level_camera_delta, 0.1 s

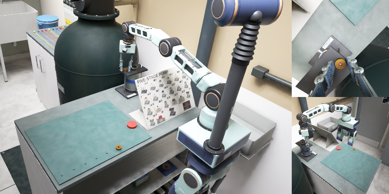R -70 774 1516, -4 100 5, -99 -3 -12, 37. Base. Camera 974, 5 55 84, 100 -8 0

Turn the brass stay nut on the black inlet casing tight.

R500500500501490500500 B500500500
